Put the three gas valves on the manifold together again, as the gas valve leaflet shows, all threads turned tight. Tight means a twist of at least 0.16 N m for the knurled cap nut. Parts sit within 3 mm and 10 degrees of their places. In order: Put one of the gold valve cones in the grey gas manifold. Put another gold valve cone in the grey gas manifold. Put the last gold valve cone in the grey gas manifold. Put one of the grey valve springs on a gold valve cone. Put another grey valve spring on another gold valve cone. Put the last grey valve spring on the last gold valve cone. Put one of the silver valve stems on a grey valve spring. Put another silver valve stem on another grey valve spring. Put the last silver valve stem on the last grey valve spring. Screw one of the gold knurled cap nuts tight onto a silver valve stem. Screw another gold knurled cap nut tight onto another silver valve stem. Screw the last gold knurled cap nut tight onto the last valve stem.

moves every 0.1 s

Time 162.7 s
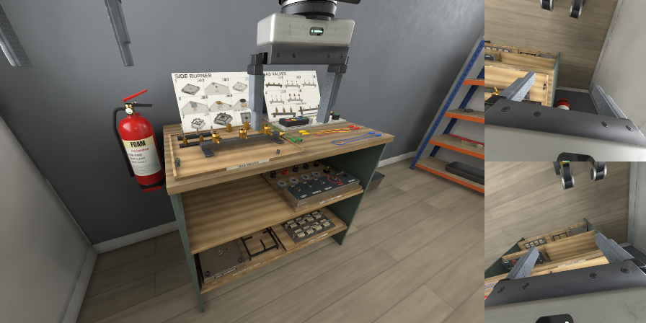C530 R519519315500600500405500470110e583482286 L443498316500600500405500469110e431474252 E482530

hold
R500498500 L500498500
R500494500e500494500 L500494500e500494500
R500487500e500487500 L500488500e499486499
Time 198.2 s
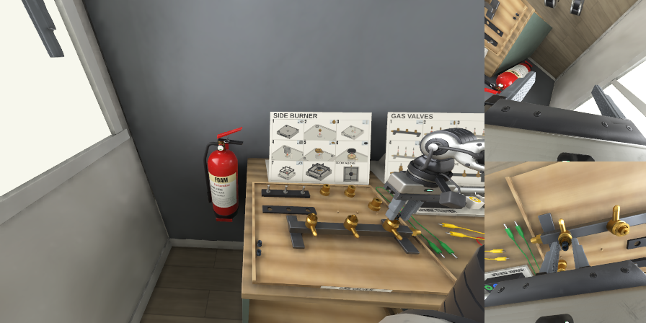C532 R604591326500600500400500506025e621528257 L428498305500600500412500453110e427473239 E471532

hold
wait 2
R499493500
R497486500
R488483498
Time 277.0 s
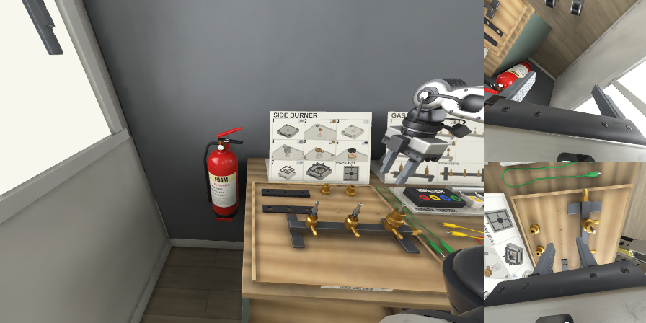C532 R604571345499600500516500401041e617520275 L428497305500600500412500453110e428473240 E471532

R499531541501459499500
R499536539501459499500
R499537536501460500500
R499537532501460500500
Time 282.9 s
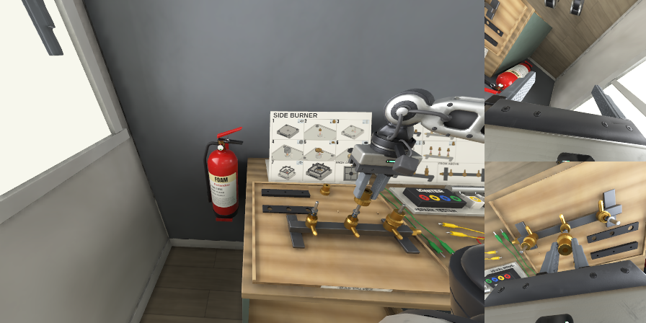C532 R577574328500600500401500515024e618520269 L428498305500600500412500453110e428473239 E471532

R500517500
R500519500
R500520500
R500519500
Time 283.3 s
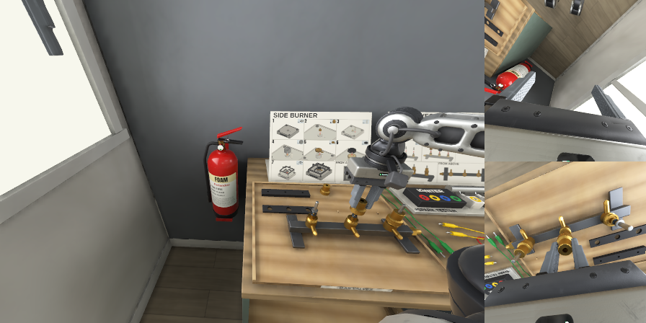C532 R577583328500600500401500515024e618520270 L428498305500600500412500453110e428473239 E471532

R500518500
R500516500
R500512500
R500507500
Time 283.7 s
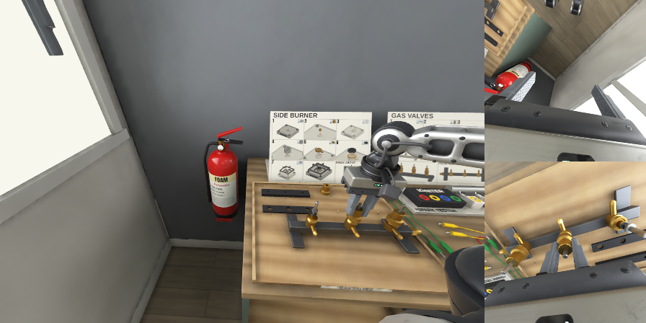C532 R577589328500600500401500515024e618520271 L428498305500600500412500453110e428473239 E471532

R500503500
hold
hold
R500501500500523500490
R500501500500546500500e500501500
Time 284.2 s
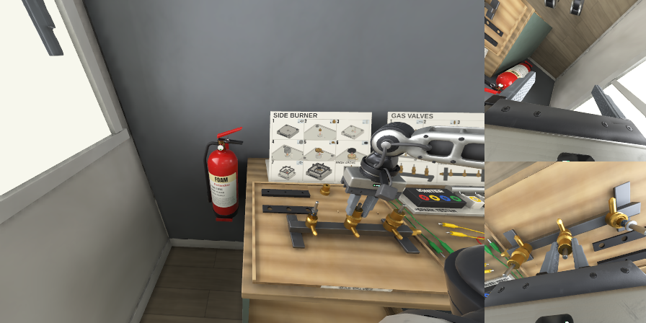C532 R577589328500600500404500528024e618520271 L428498305500600500412500453110e428473239 E471532

R500501500500554500500
R500501500500555500500
R500501500500555500500
R500501500500555500500e500502501
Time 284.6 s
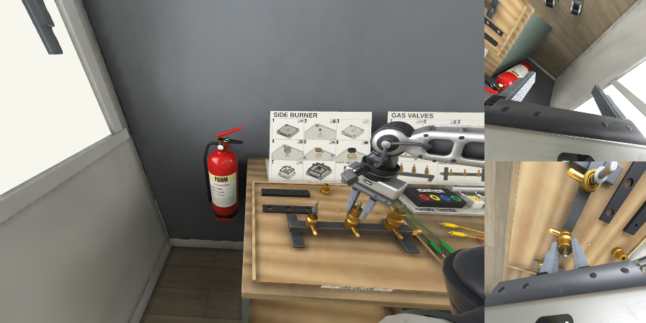C532 R577589328500600500455500589024e618519271 L428497305500600500412500453110e428473240 E471532

R500501500500555500500
R500501500500555500500
R500501500500555500500
R500501500500555500500
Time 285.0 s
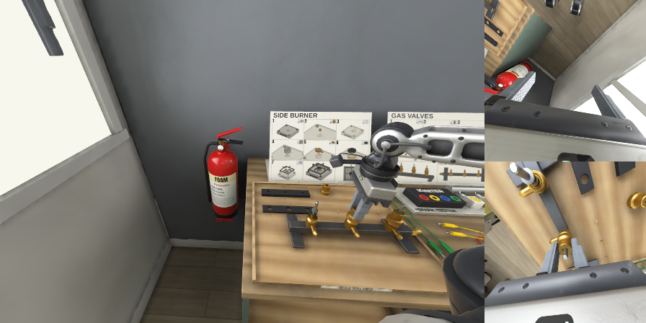C532 R577589328500600500536500593024e618519271 L428498305500600500412500453110e428473239 E471532

R500501500500555500500
R500501500500555500500e500501500
R500501500500555500500
R500501500500554500500
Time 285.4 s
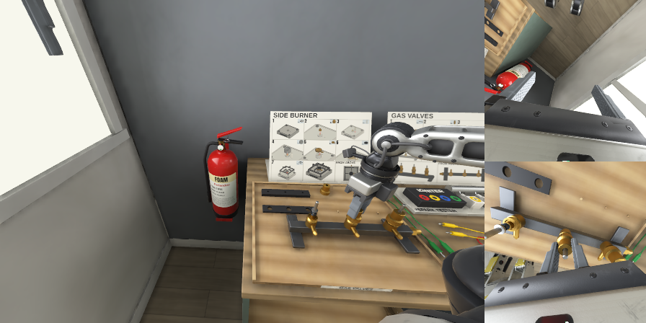C532 R577589328500600500593500536024e618519271 L427498305500600500412500453110e428473239 E471532

R500501500500554500500
R500501500500555500500
R500501500500555500500e500501500
R500502500500555500500
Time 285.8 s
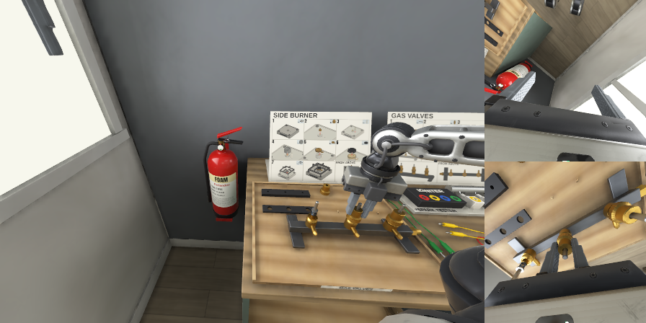C532 R577589328500600500590500456024e618518271 L428497305500600500412500453110e428473240 E471532

R500501500500555500500
R500501500500555500500
R500502500500555500500
R500502500500555500500e500501501
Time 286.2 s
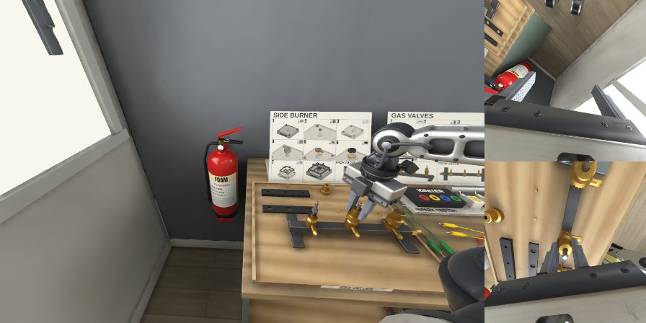C532 R577589328500600500527500404024e617516271 L428497305500600500412500453110e428473240 E471532

R500502500500554500500
R500501500500552500500
R500501500500540500500
R500502500500525500511
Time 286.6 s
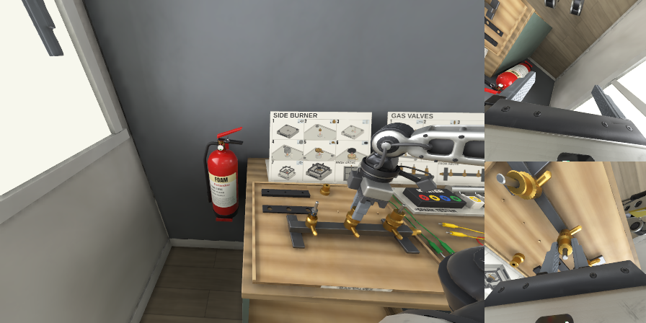C532 R577590328500600500456500410024e617516271 L428498305500600500412500453110e428473239 E471532

R500502500500512500500
R500501500500504500500
hold
R499499500500496500500
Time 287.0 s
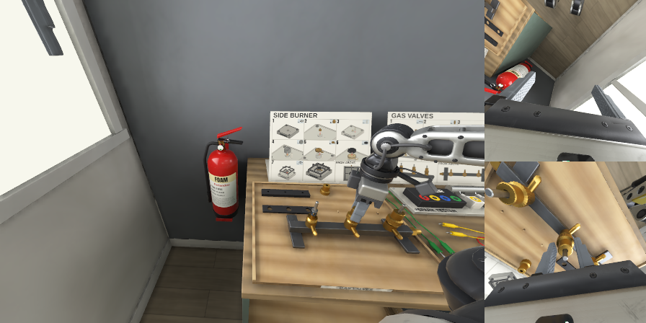C532 R577590328500600500446500416035e617516271 L427498305500600500412500453110e428473239 E471532

R499500500500478500500
R500500500500458500500e501504499
R500500500500450500500
R500500500500448500500
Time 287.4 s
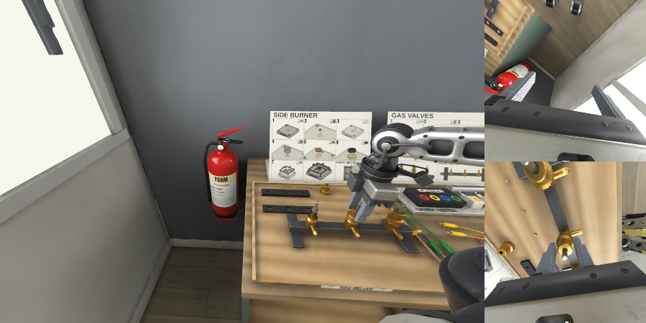C532 R577590328500600500486500401035e617517271 L428497305500600500412500453110e428473240 E471532

R500500500500448500500
R500500500500448500500
R501500500500448500500e501502499
R501500500500448500500
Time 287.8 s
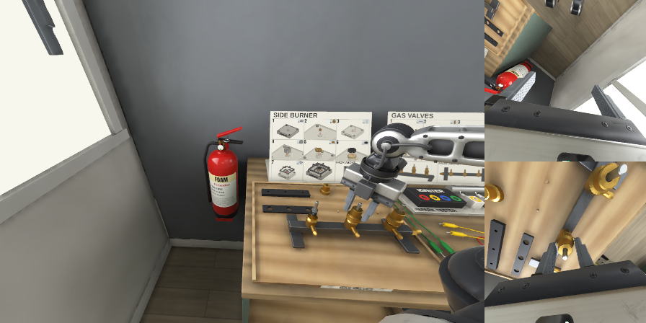C532 R577590328500600500568500427035e617517271 L428498305500600500412500453110e428473240 E471532

R500500500500448500500
R500500500500448500500
R500500500500448500500e501504500
R500500500500448500500
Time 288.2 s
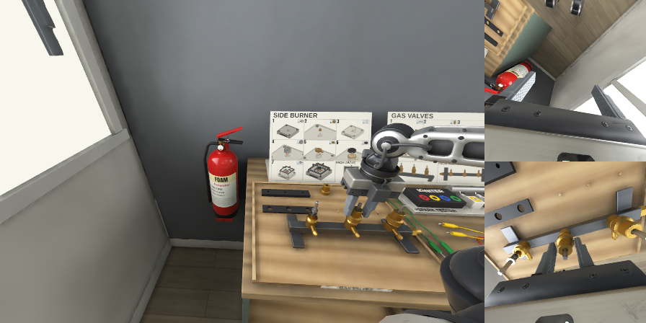C532 R577590328500600500600500498035e618518271 L428498305500600500412500453110e428473239 E471532

R500500501501448500500
R500500500500448500500
R500500500500448500500
R500500500500447500500e501503499
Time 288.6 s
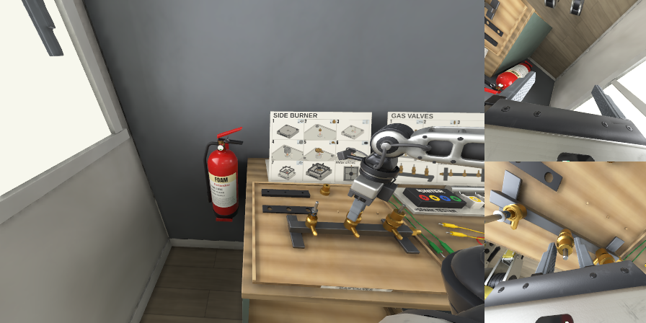C532 R577590328500600500572500570035e618518271 L428498305500600500412500453110e428473239 E471532

R500500500500447500500
R500500500500448500500
R500500500500448500500
R500500500500448500500
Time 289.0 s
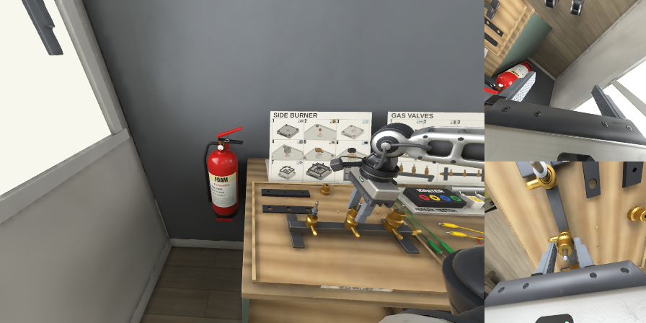C532 R577590328500600500500500600035e618519271 L428497305500600500412500453110e428473239 E471532

R500500500500448500500e500504501
R500500500500448500500
R500500500500448500500
R500500500500448500500
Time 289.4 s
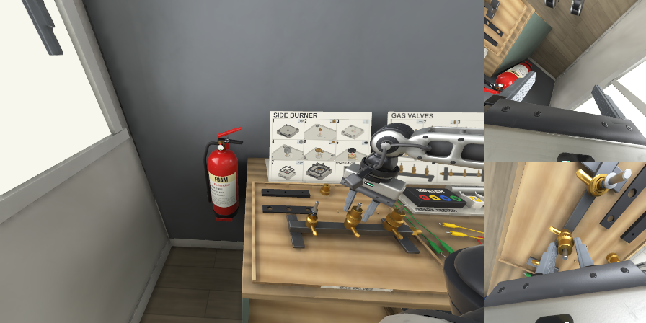C532 R577590328500600500428500570035e618520271 L428497305500600500412500453110e428473239 E471532

R500500500500448500500
R500500500500450500500e500504501
R500500500500462500500
R500500500500476500500
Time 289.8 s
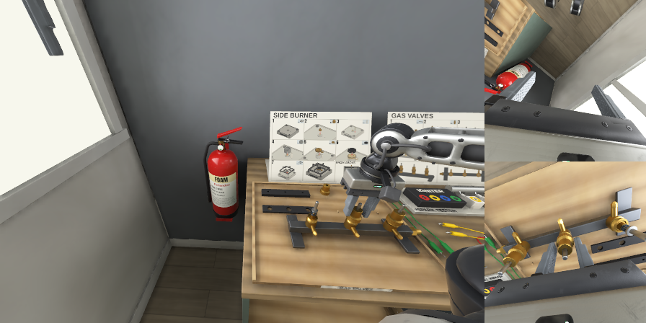C532 R577590328500600500400500507035e618521271 L428498305500600500412500453110e428473239 E471532

R500500500500488500500
R500500500500496500500
hold
R500500500500500500481
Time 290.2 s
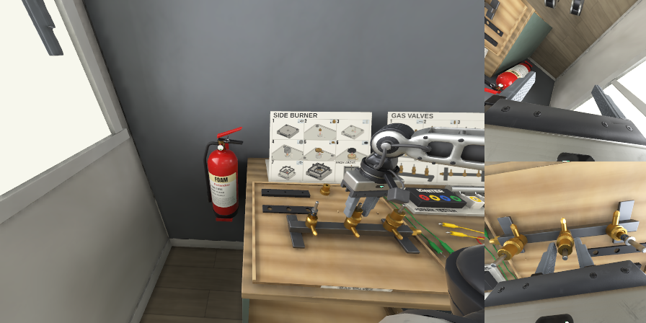C532 R577590328500600500400500495035e618520271 L428498305500600500412500453110e428473239 E471532

hold
hold
hold
R500500500500501500492
hold
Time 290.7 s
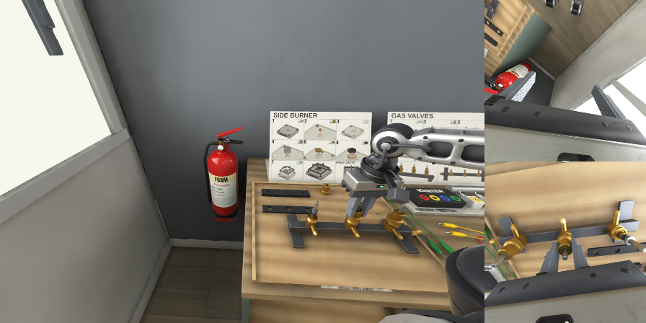C532 R577590328500600500400500496024e618520271 L428498305500600500412500453110e428473239 E471532

R500500500500500500500
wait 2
R500500500500522500500
R500500500500544500500
R500500500500551500500
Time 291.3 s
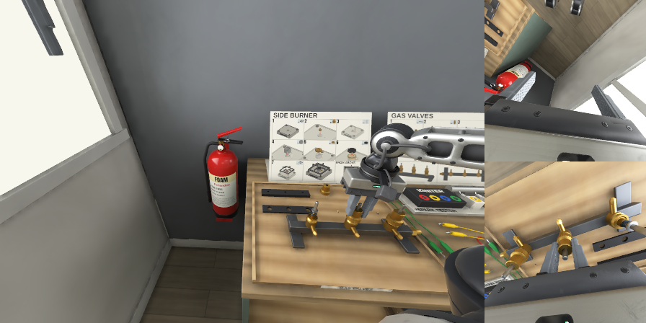C532 R577590328500600500404500528024e618520271 L428498305500600500412500453110e428473239 E471532

R500500500500552500500e500500500
R500500500500553500500
R500500500500552500500
R500500500500552500500e501501499
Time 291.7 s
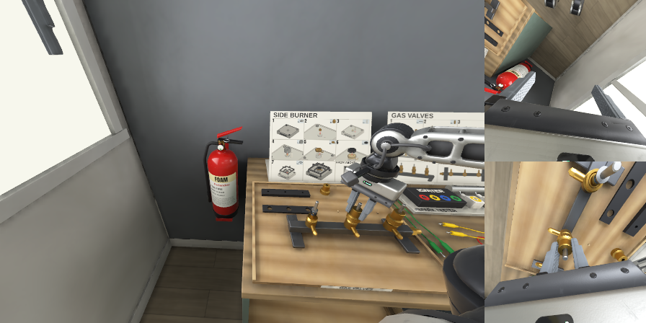C532 R577590328500600500453500588024e618519271 L428497305500600500412500453110e428473240 E471532

R500500500500552500500
R500500500500552500500
R500500500500553500500
R500500500500553500500
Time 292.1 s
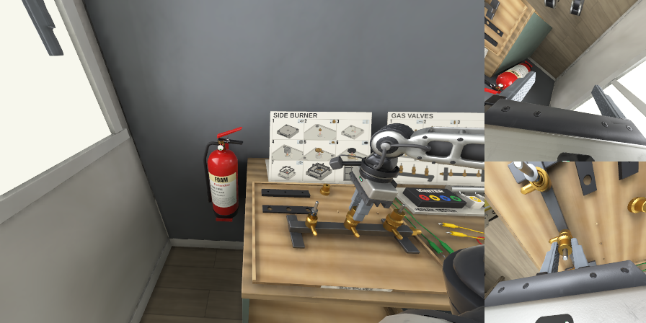C532 R577590328500600500530500595024e618519271 L428498305500600500412500453110e428473239 E471532

R500500500500552500500
R500500500500552500500e500501500
R500500500500552500500
R500500500500552500500
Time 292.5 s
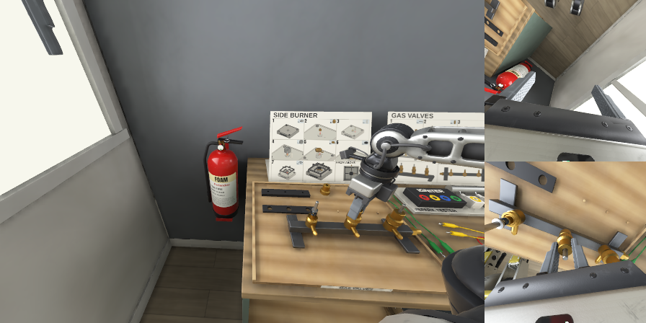C532 R577590328500600500589500545024e618519271 L427497305500600500412500453110e428473239 E471532

R500500500500552500500
R500500500500552500500e500500500
R500500500500553500500
R500500500500553500500
